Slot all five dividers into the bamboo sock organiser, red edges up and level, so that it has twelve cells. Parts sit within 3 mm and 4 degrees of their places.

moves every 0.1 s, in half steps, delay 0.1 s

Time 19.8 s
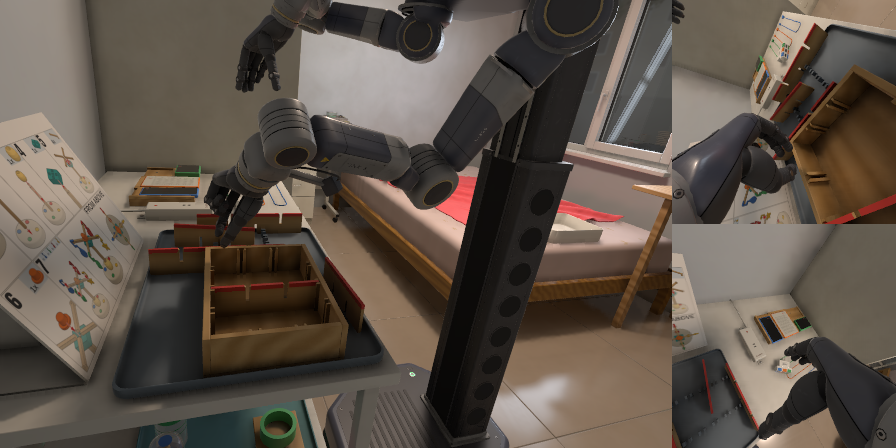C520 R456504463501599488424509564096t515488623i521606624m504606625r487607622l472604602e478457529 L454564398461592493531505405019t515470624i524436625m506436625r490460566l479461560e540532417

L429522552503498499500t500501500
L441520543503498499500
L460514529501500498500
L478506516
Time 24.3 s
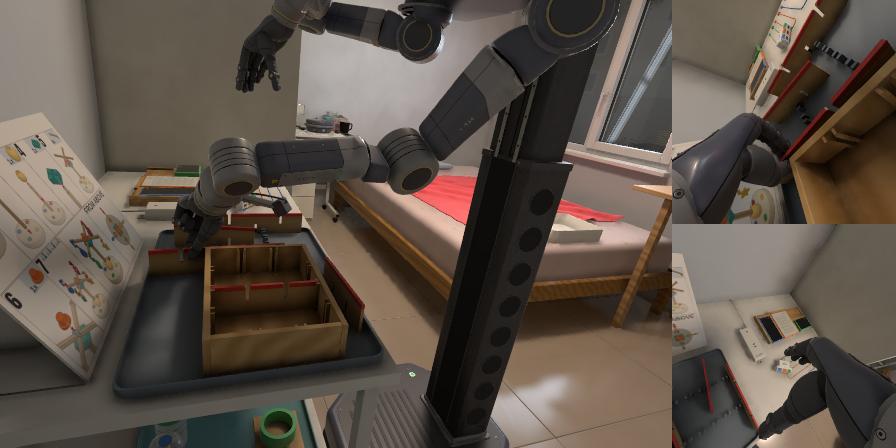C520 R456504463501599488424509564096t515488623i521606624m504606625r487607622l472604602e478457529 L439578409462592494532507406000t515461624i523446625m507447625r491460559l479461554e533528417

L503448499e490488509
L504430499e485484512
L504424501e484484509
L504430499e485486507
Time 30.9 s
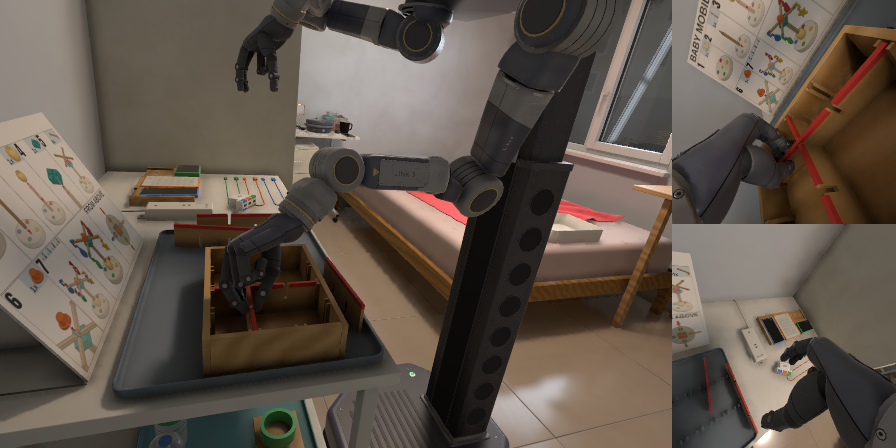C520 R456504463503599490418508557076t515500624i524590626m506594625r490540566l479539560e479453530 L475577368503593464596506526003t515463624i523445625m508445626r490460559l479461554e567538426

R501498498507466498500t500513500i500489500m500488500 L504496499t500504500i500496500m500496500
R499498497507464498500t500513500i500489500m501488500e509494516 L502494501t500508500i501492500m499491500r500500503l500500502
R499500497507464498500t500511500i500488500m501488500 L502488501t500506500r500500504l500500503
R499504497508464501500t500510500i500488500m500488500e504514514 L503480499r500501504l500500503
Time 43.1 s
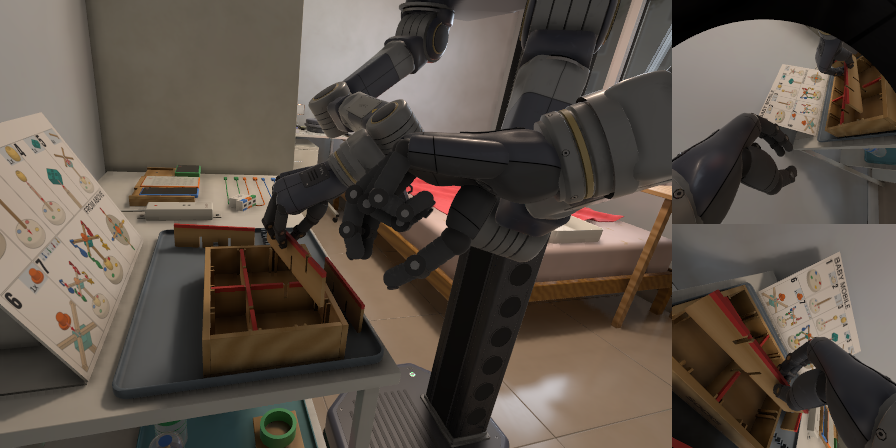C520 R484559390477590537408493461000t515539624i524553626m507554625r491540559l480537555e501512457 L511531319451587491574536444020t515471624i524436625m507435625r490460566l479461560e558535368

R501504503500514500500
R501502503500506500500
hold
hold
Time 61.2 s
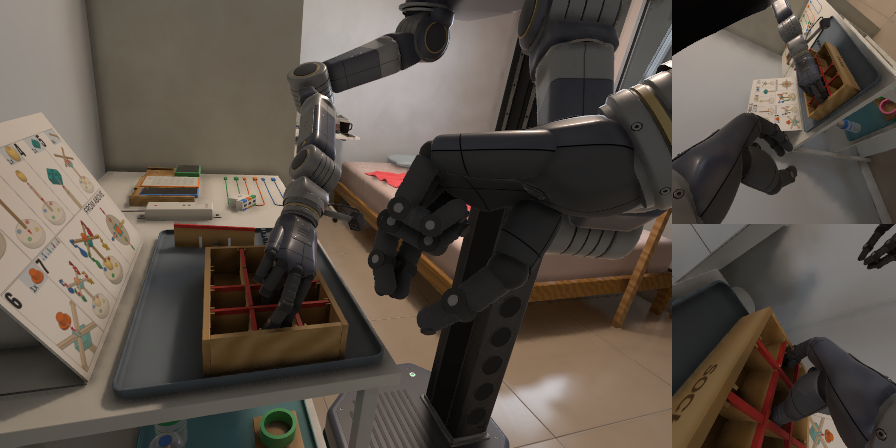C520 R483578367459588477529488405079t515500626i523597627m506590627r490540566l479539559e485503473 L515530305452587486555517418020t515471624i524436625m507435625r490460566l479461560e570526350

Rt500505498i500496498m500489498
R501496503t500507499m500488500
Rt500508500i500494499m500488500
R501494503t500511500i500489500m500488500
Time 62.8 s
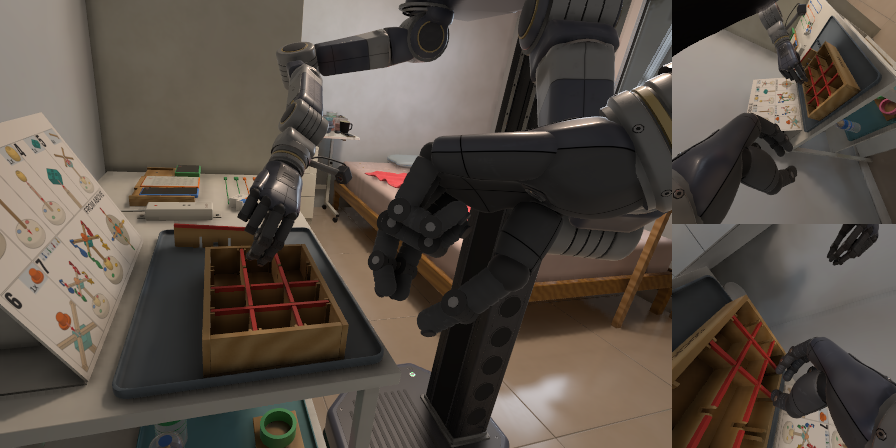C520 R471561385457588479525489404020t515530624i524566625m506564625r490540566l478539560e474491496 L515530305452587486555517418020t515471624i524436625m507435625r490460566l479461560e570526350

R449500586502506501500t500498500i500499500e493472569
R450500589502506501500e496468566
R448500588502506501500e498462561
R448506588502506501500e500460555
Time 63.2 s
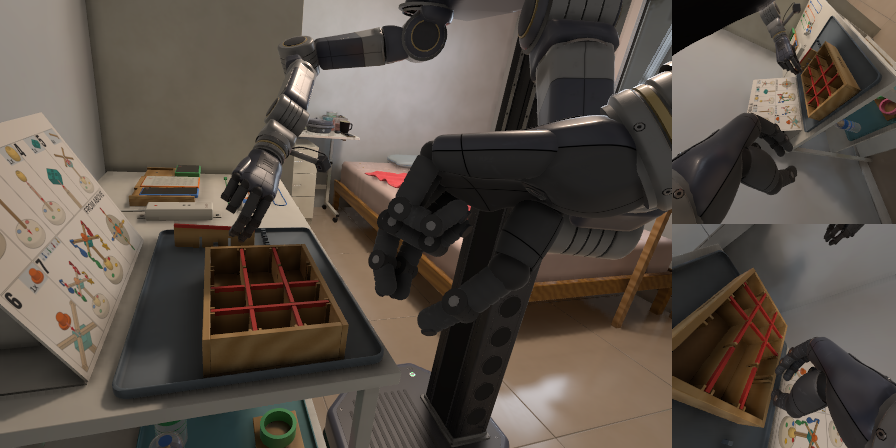C520 R460561405456588482521491403020t515529624i524564625m506565625r491540566l479539560e474484512 L515530305452587486555517418020t515471624i524436625m507435625r490460566l479461560e570526350

R448512588502506501500
R448518588504506501500
R449522586502506501500
R454524579502506501500
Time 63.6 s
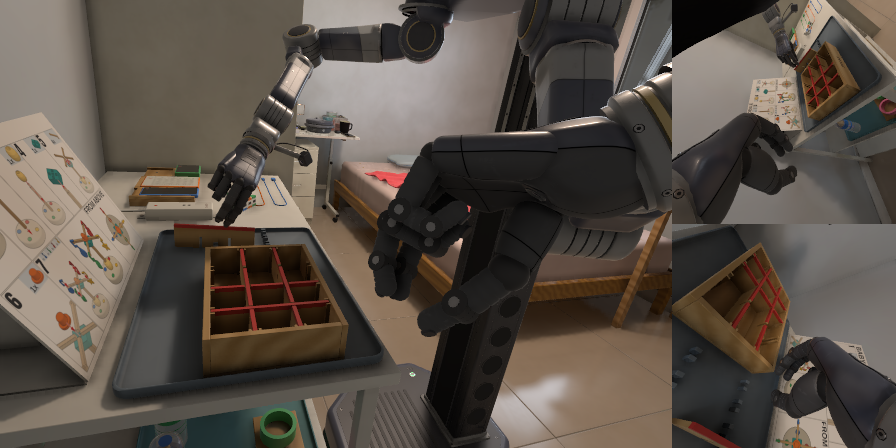C520 R448564424454588486516492402020t515529624i524564625m506565625r491540566l479539560e475477522 L515530305452587486555517418020t515471624i524436625m507435625r490460566l479461560e570526350

R462522567502506501500
R473516548
R486508527503502499500
R495502513
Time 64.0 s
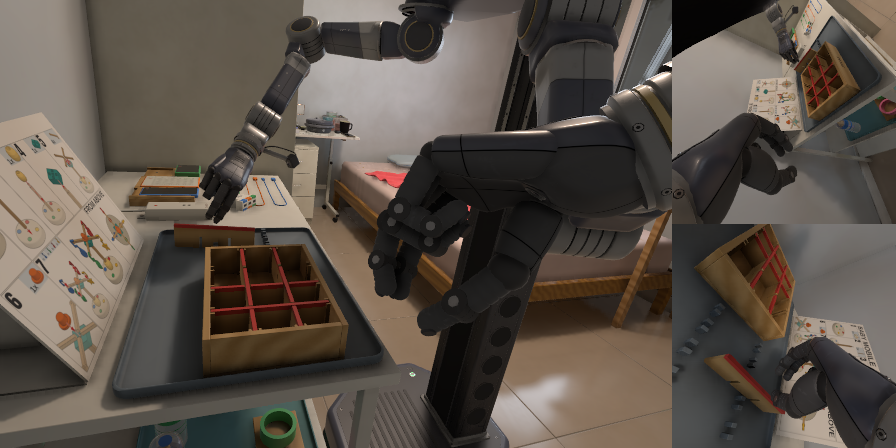C520 R441569437454588488513493401021t515529624i524564625m506565625r491540566l479539560e476473524 L515530305452587486555517418020t515471624i524436625m507435625r490460566l479461560e570526350

R501500503
hold
hold
hold
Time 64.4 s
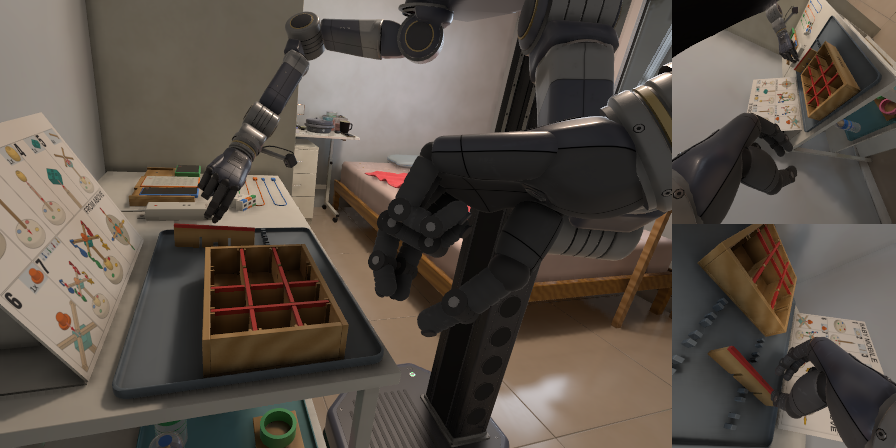C520 R440569438454588489512494401021t515529624i524564625m506565625r491540566l479539560e475472524 L515530305452587486555517418020t515471624i524436625m507435625r490460566l479461560e570526350

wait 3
R504516501
R504532501499502502500
R502536501
R501532503
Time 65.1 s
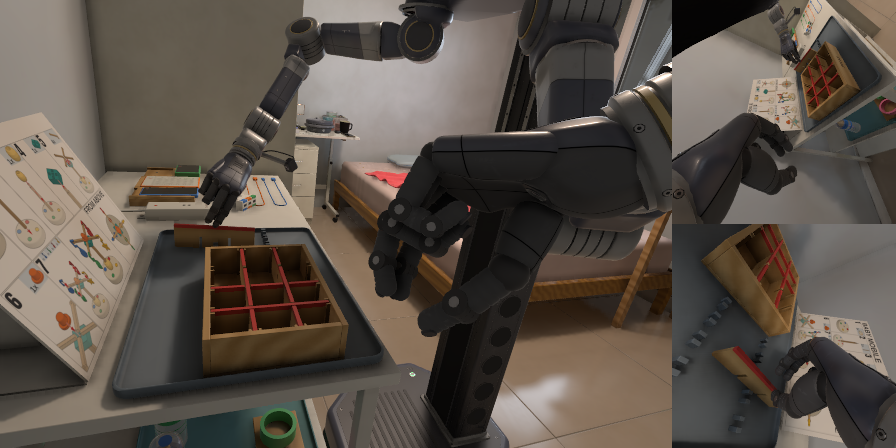C520 R440574438454588489512494401021t515529624i524564625m506565625r491540566l479539560e476479525 L515530305452587486555517418020t515471624i524436625m507435625r490460566l479461560e570526350

R502524501
R502516501
R501506503
hold
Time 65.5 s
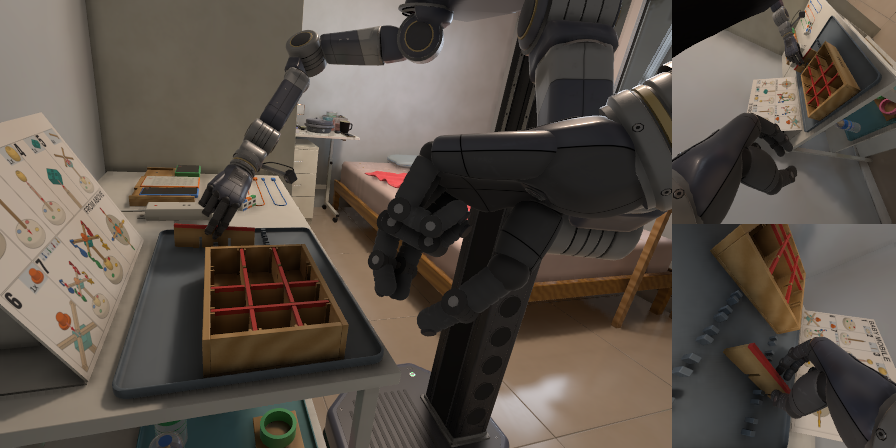C520 R440578437453588489512494401021t515529624i524564625m506565625r491540566l479539560e477483524 L515530305452587486555517418020t515471624i524436625m507435625r490460566l479461560e570526350

hold
hold
Rt500504500i500496500m500497500
Rm500496500
Rt500504500i500495500m500496500
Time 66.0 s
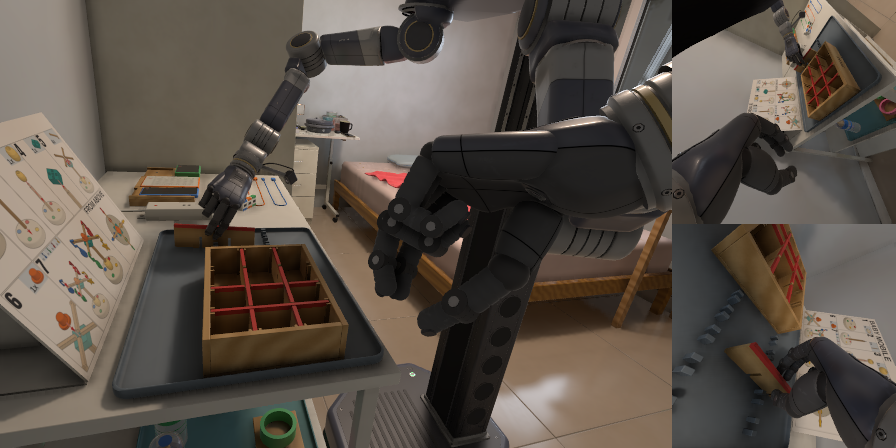C520 R440578438453588489512494401015t515532624i524562625m506562625r491540566l479539560e477483525 L515530305452587486555517418020t515471624i524436625m507435625r490460566l479461560e570526350

Rt500504500i500495500m500496500
Rt500504500i500495500m500496500
Rt500504500i500495500m500496500
Rt500504500i500495500m500496500
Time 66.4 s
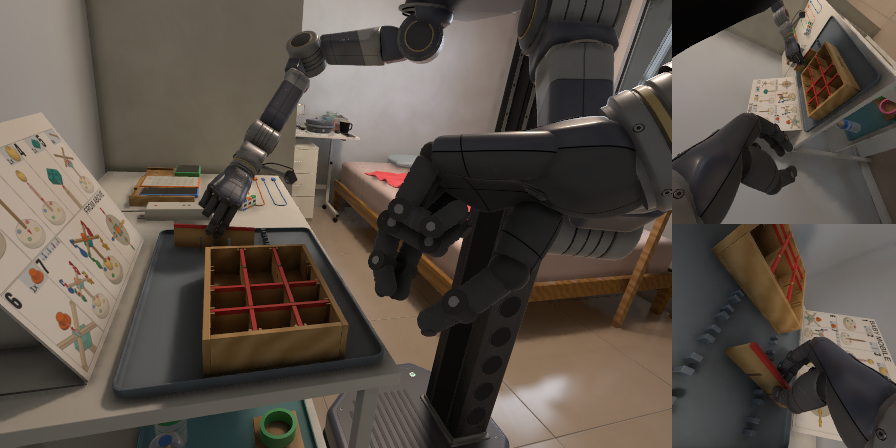C520 R440578438453588489512494401006t515536624i524556625m506558625r491540566l479539560e477483525 L515530305452587486555517418020t515471624i524436625m507435625r490460566l479461560e570526350

Rt500504500i500495500m500496500
Rt500499500i500499500m500496500
Rt500501500i500498499m500499500
Rt501508498i499496499m500498499r499500499l500500499
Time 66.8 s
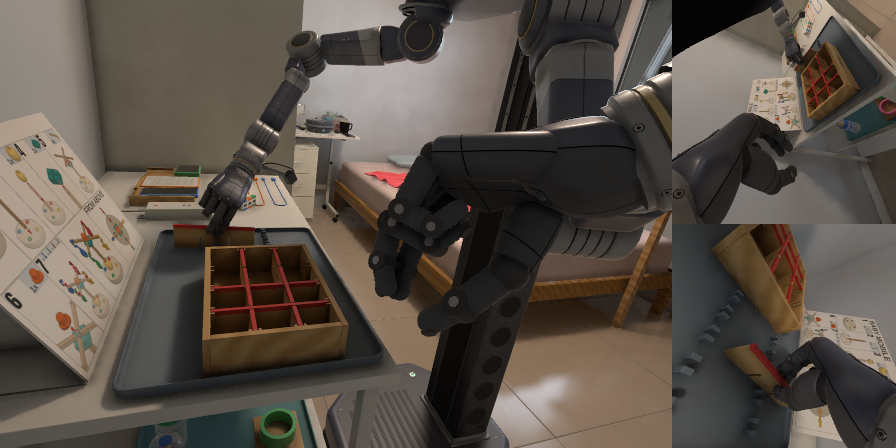C520 R440578438453588489512494401003t515536625i524553626m506554625r491540566l479539560e477483525 L515530305452587486555517418020t515471624i524436625m507435625r490460566l479461560e570526350

Rt501515495i498493497m500496497r500500497l500500497
Rt502518493i498491496m499494496
Rr500500497l501500497
Rt502516494i498491497m499493497r500500497l501500497
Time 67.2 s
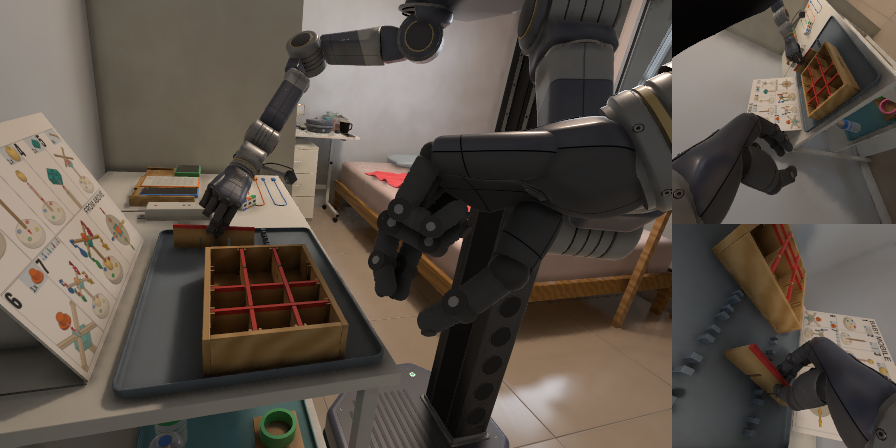C520 R440578438453588489512494401000t515539624i525553625m506555625r491540563l479539557e477483525 L515530305452587486555517418020t515471624i524436625m507435625r490460566l479461560e570526350

hold
Rr500500497l500500498
Rl501499500
hold
hold
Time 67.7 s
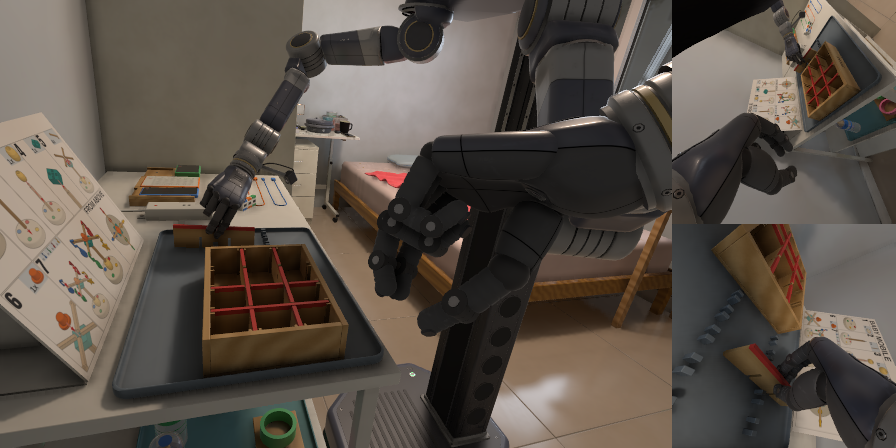C520 R440578438453588489512494401000t515538624i524552626m506555625r491540560l480538555e477483525 L515530305452587486555517418020t515471624i524436625m507435625r490460566l479461560e570526350

Rl501499501
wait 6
R502488501
R502472501
R501450503
R501432503
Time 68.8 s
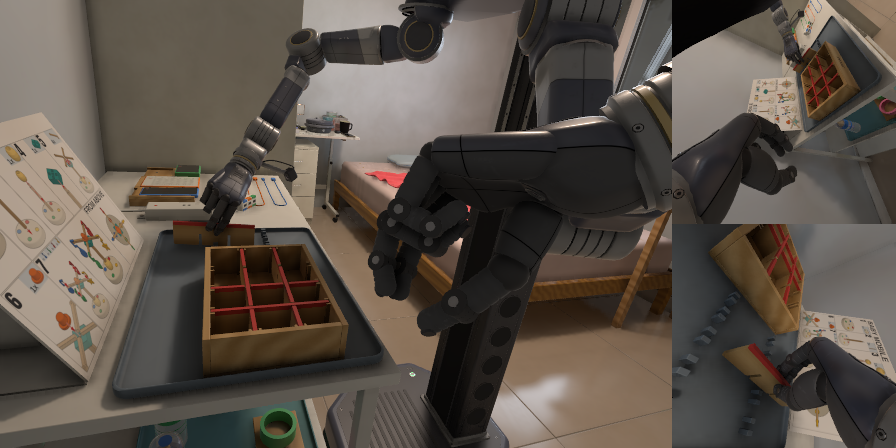C520 R440574437453588489512494401000t515538624i524553626m506555625r491540560l480538555e476478525 L515530305452587486555517418020t515471624i524436625m507435625r490460566l479461560e570526350

R504428501
R508438496499496497500
R517460482498490495500
R530480464496486494500
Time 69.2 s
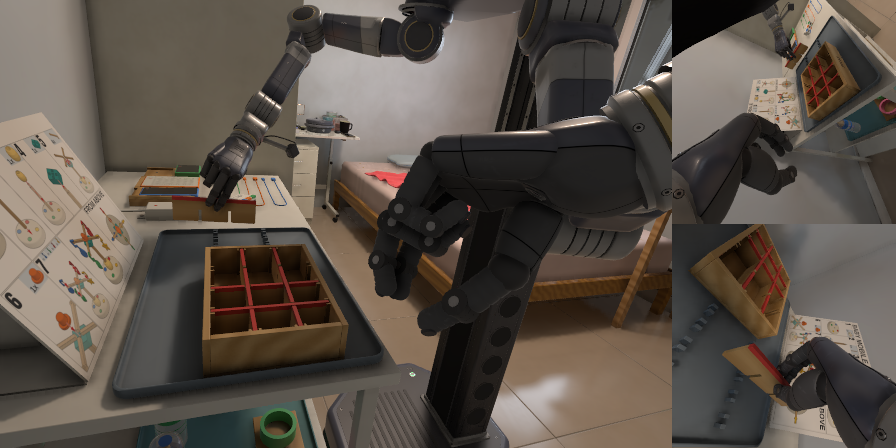C520 R441560437455588488514493401000t515538624i524553626m506555625r491540560l480538555e475462522 L515530305452587486555517418020t515471624i524436625m507435625r490460566l479461560e570526350

R547492444496484492500
R558496431496484492500
R565498423497490497500
R568500420498496499500
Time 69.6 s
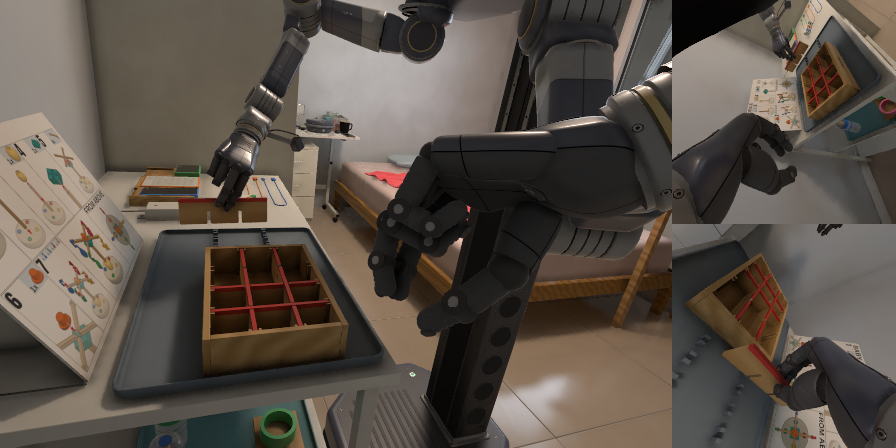C520 R452559423461590480524490404000t515538624i524552626m506555625r491540560l480538555e473463513 L515530305452587486555517418020t515471624i524436625m507435625r490460566l479461560e570526350

R570500421
R567500422
R562502426
R556504435
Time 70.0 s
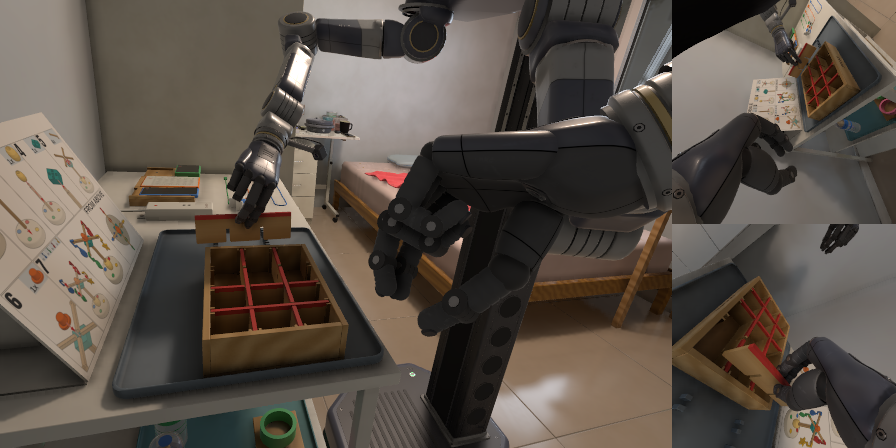C520 R466559404461590480525489404000t515538624i524552626m506555625r491540560l480538555e472480507 L515530305452587486555517418020t515471624i524436625m507435625r490460566l479461560e570526350

R542504453
R524502472
R512500489
hold
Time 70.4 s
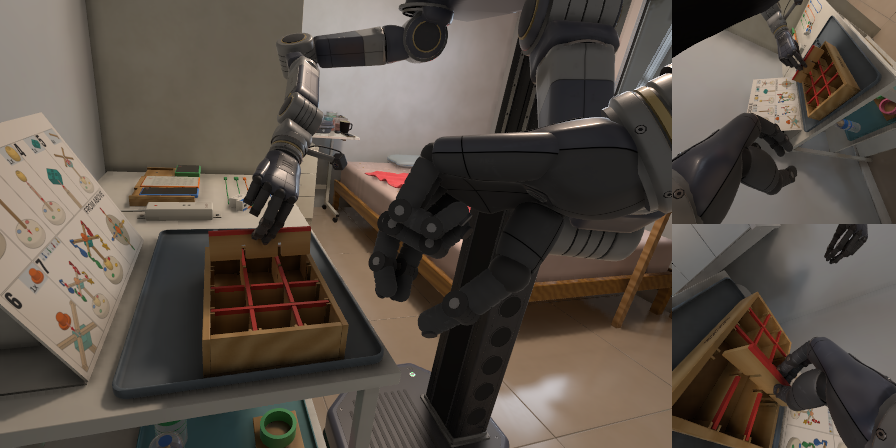C520 R474560395461590480525489404000t515538624i524552626m506555625r491540560l480538555e473487501 L515530304452587486555517418020t515471624i524436625m507435625r490460566l479461560e570526350

hold
hold
R501500504499500497500
R499502504
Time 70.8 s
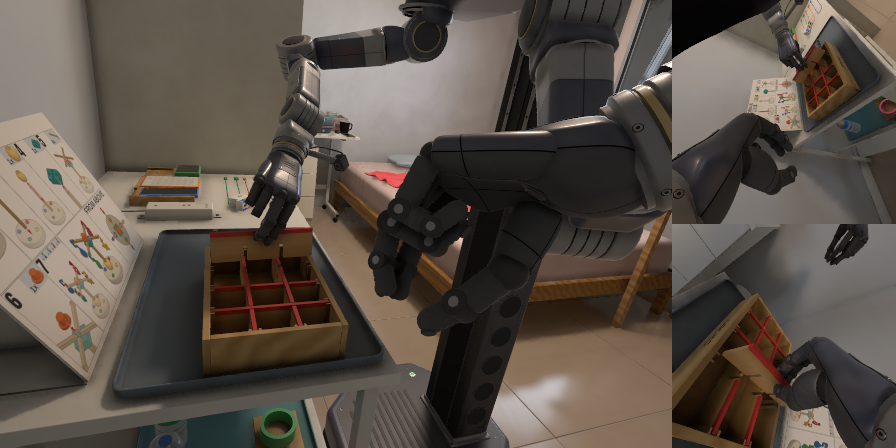C520 R474560395462590480525489404000t515538624i524552626m506555625r491540560l480538555e473487501 L515530305452587486555517418020t515471624i524436625m507435625r490460566l479461560e570526350

R499506504
R501512503500498500500
R501512503
R501508503
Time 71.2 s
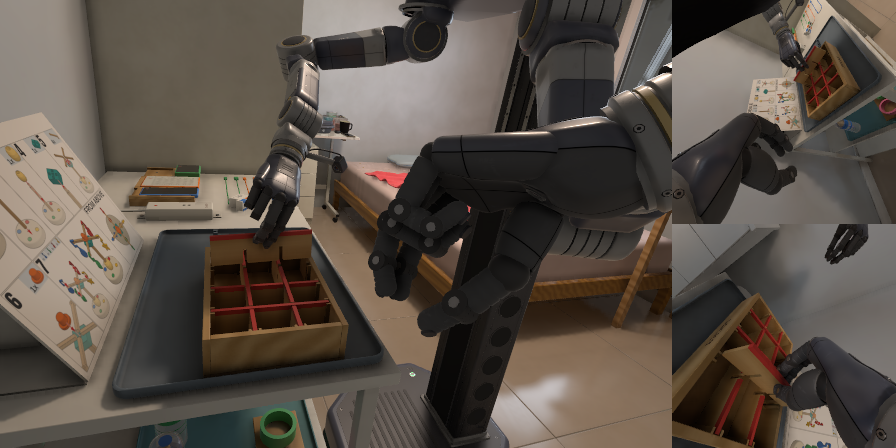C520 R473562395462590479526489404000t515538624i524552626m506555625r491540560l480538555e473488501 L515530305452587486555517418020t515471624i524436625m507435625r490460566l479461560e570526350

R499504502
R499504502
R501508503
R503514503499500502500
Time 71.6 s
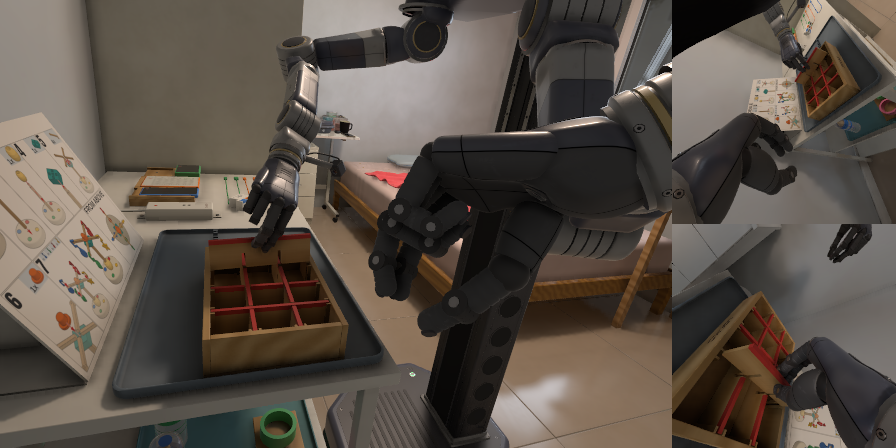C520 R473564395463590479526489404000t515538624i524552626m506555625r491540560l480538555e474489501 L515530305452587486555517418020t515471624i524436625m507435625r490460566l479461560e570526350

R505522504498500506500
R505530504497502508500
R505534504498500506500
R503532503
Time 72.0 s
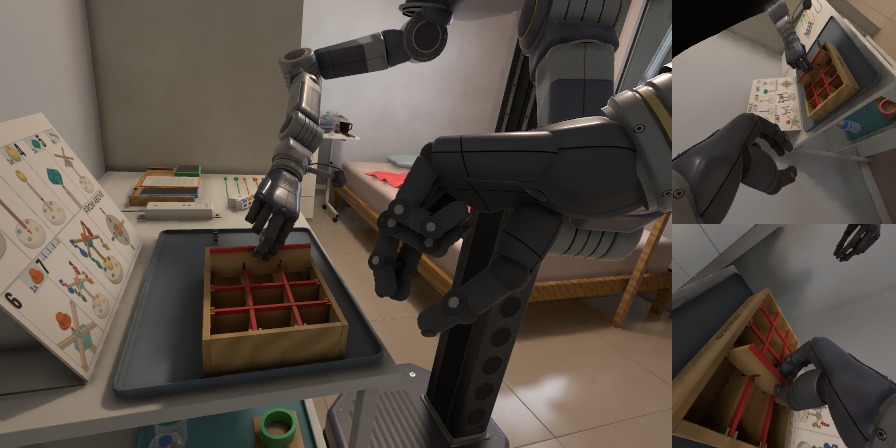C520 R474570395459589478526489404000t515538624i524552626m506555625r491540560l480538555e477498502 L515530305452587486555517418020t515471624i524436625m507435625r490460566l479461560e570526350

R501530503
R502526501
R501518503
R501510503
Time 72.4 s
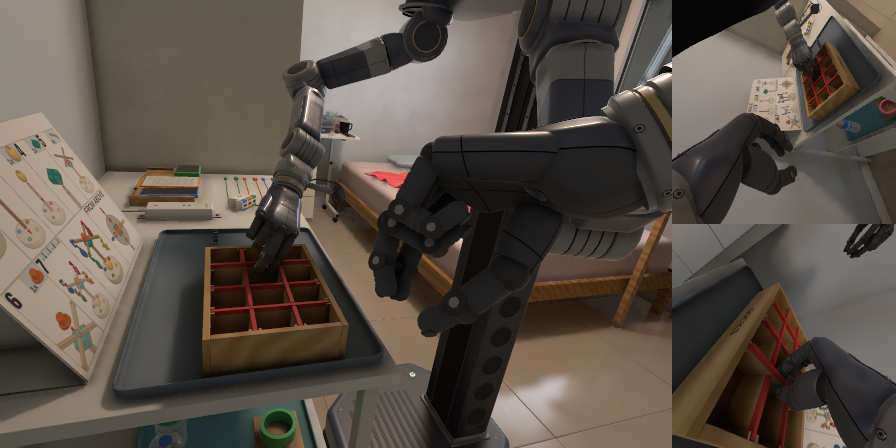C520 R474576395459588478526489404000t515538624i524553626m506555625r491540560l480538555e479502502 L515530305452587486555517418020t515471624i524436625m507435625r490460566l479461560e570526350

R501504503
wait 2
R501498503t502512496i498493498m500495498l500499500
Rt501504499i499498499m500498499l500499500
Rt500499500i500501500m500501500l500501500
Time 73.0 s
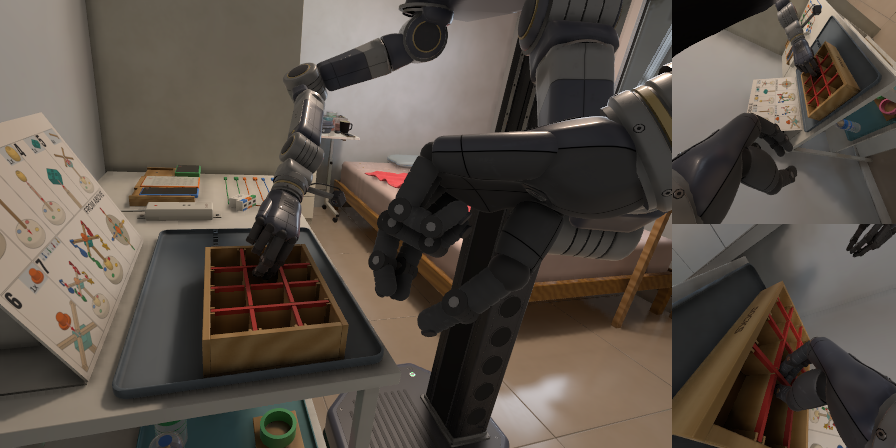C520 R474577395459588478526489404000t515538624i525553626m506555625r491540560l480537555e479503502 L515530305452587486555517418020t515471624i524436625m507435625r490460566l479461560e570526350

R501496503t500498500i500502500m500502500l500501500
Rt500497500i500503500m500503500
R501494503t500496500i500505500m500504500
R501490503t500490500i500512499m500511500r500500502l500500502
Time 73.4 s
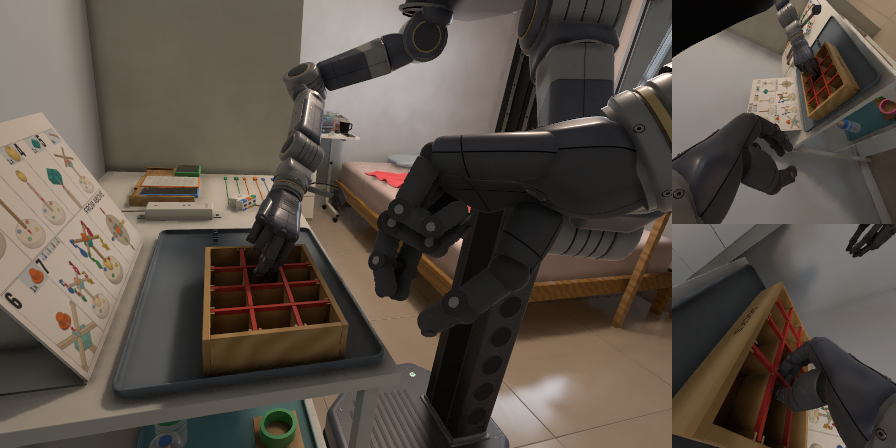C520 R474577395459588478526489404006t515535624i524555626m506557625r491540559l479538555e479502502 L515530305452587486555517418020t515471624i524436625m507435625r490460566l479461560e570526350

R499482502t500492500i500512500m500509500
R499466502i499508500r499501504
R503450503m500502500r499501504l500500501
R504438512l500500501
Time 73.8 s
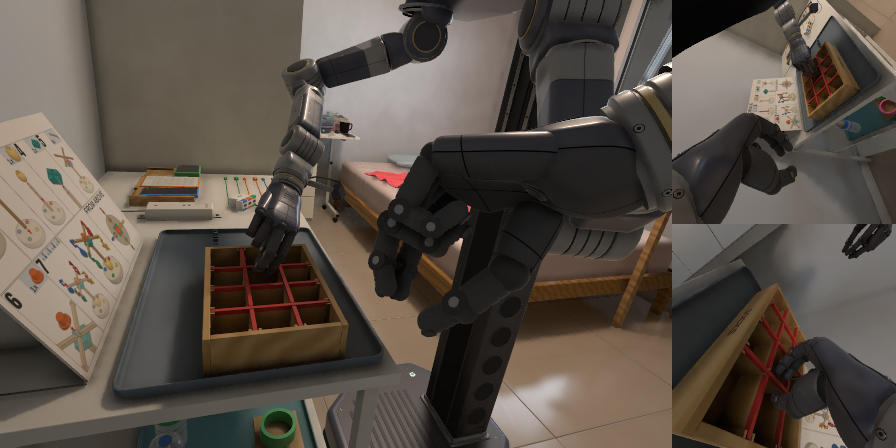C520 R474571395459588478526489404025t515527624i524567626m506567625r490540562l479538557e477498503 L515530305452587486555517418020t515471624i524436625m507435625r490460566l479461560e570526350

R506432525r500500502e481442523
R508430545r500500502l501501501e486440542
R510432563e492444559
R514434575l500501501
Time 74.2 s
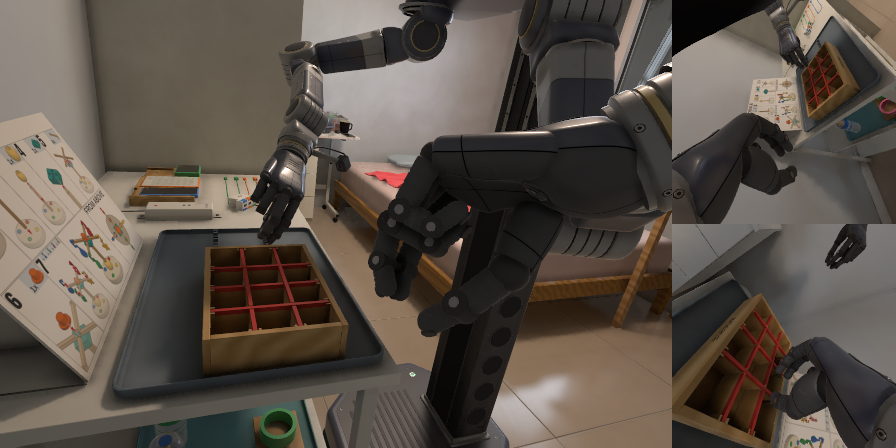C520 R475556402459588478526488404026t515527624i523567626m506567625r490541565l479538558e474486512 L515530305452587486555517418020t515471624i524436625m507435625r490460566l479461560e570526350

R516436582
R516448577l500500501
R515462567
R511478546
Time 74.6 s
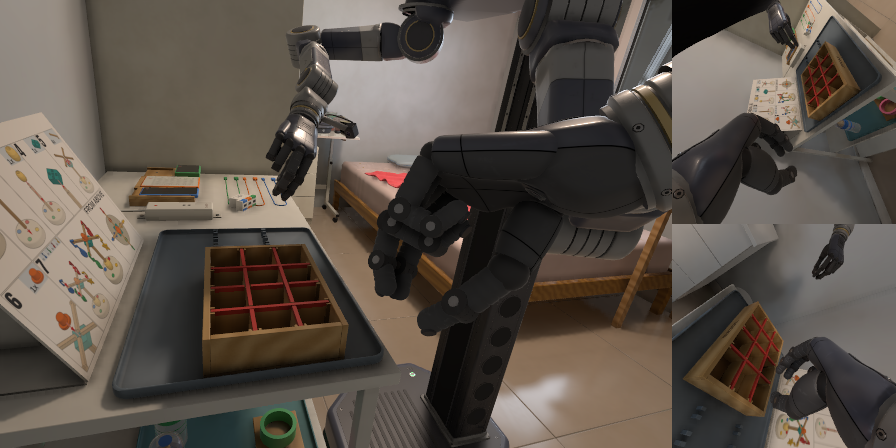C520 R478544418459588478526488404026t515527624i523567626m506567625r490541566l479539559e477475529 L515530305452587486555517418020t515471624i524436625m507435625r490460566l479461560e570526350

R505492527
R502498513
hold
hold
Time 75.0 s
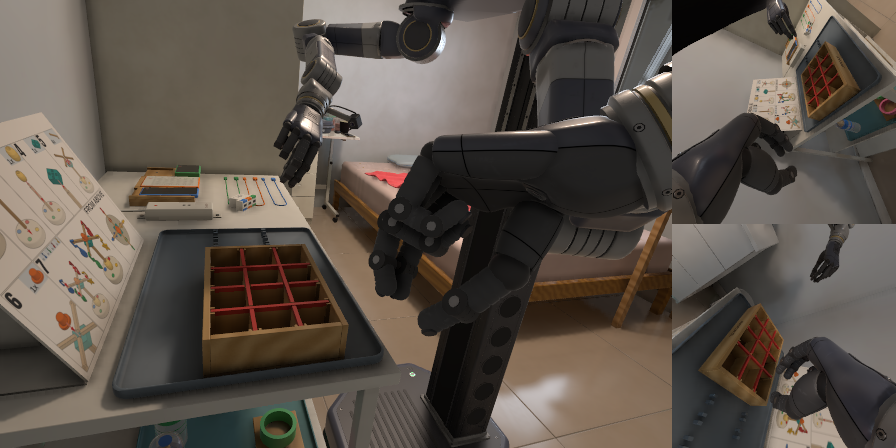C520 R479542424459588478526488404026t515527624i523567626m506567625r490541566l479538559e479473532 L515530305452587486555517418020t515471624i524436625m507435625r490460566l479461560e570526350

hold
hold
hold
hold
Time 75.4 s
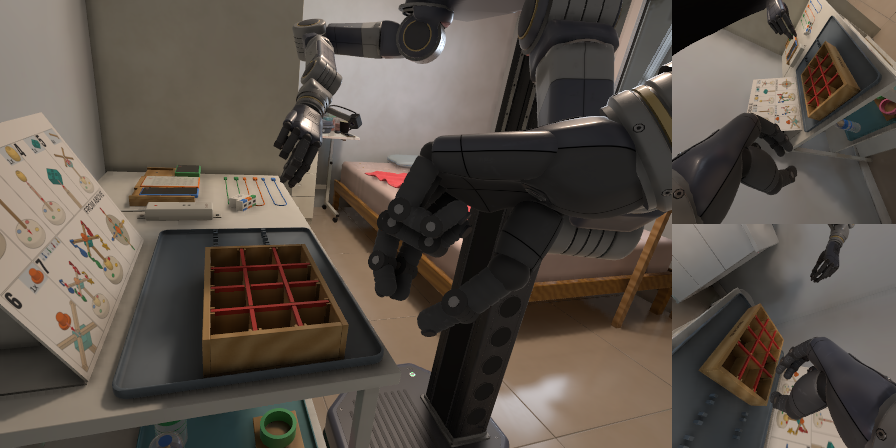C520 R479542424459588478526489404026t515527624i523567626m506567625r490541566l479538559e479473532 L515530305452587486555517418020t515471624i524436625m507435625r490460566l479461560e570526350

hold
hold
hold
hold
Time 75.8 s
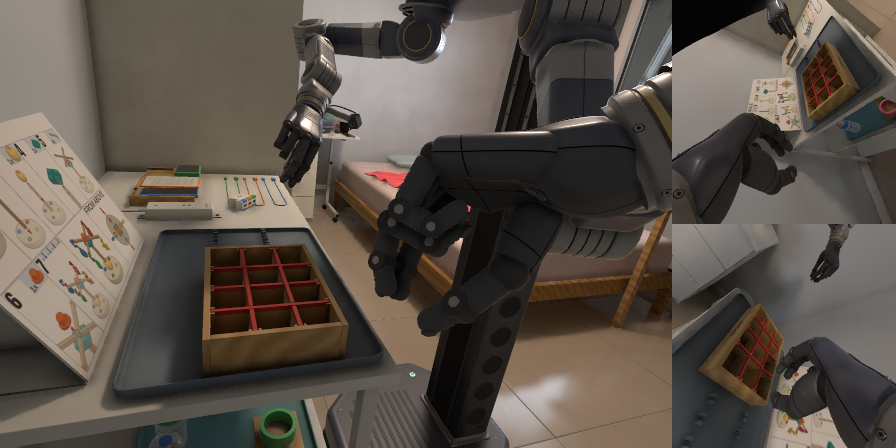C520 R479542424459588478526489404026t515527624i523567626m506567625r490541566l479538559e479473532 L515530305452587486555517418020t515471624i524436625m507435625r490460566l479461560e570526350

done
